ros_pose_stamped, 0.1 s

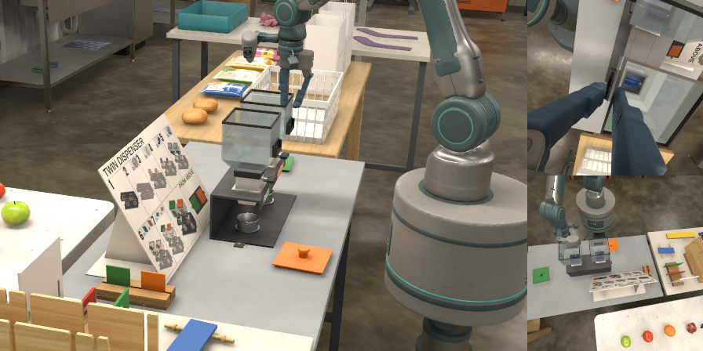R 510 -122 298, 0 0 -100, 99 17 0, 16. Base. Camera -145 1697 888, 34 -86 -38, -92 -38 4
pose: {position: {x: 0.5104, y: -0.1220, z: 0.2984}, orientation: {x: 0.646, y: 0.763, z: 0.000, w: 0.003}}
gripper: {position: 0.0160}
base: {forward: 0.0000, left: 0.0000, turn_left: 0.000}

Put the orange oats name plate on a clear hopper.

pose: {position: {x: 0.5116, y: -0.1176, z: 0.3270}, orientation: {x: 0.646, y: 0.763, z: -0.001, w: 0.003}}
base: {forward: 0.0001, left: -0.0002, turn_left: 0.000}
